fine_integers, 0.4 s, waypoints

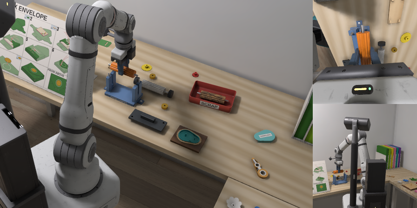R 452 247 125, 0 1 -100, 93 35 1, 29. Base. Camera -347 -748 1205, 50 50 -70, 74 -67 6
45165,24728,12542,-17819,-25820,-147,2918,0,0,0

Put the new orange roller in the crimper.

44066,22992,11275,-17799,-25828,-64,1818,-3,0,4
